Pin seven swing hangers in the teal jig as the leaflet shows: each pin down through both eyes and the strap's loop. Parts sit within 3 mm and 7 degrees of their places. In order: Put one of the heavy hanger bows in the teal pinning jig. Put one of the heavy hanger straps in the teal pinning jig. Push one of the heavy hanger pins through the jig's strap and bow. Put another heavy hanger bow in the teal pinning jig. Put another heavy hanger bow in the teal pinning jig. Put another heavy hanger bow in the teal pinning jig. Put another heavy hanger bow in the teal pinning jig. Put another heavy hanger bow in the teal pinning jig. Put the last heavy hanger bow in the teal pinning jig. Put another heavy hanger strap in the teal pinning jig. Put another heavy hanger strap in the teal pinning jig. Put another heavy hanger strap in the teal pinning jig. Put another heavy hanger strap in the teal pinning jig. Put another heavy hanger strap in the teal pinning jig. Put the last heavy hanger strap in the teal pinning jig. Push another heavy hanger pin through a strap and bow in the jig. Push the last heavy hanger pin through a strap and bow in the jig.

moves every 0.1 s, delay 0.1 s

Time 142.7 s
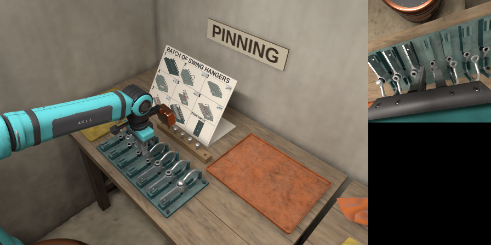C542 R460703438499600500437499578020

R454499573502530505500
R454499574501533506500
R454499574501533506500
R455499574501534507500
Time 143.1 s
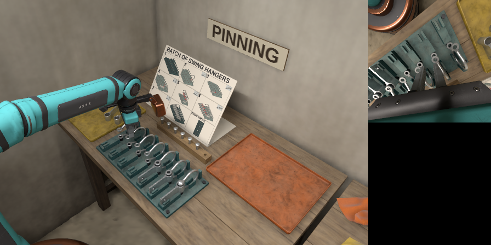C542 R446703461495600503466496594020

R455499574501534507500
R455499573500534507500
R454499574500533508500
R455500574499533508500
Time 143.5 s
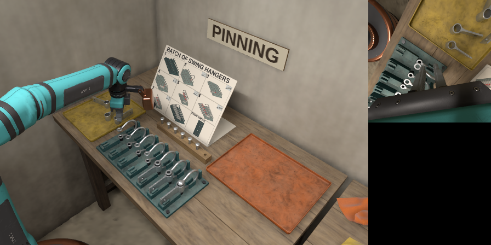C542 R431703485489599506503495600020

R455500574499532508500
R455499573499530508500
R455499573499525506500
R456499572499518505500
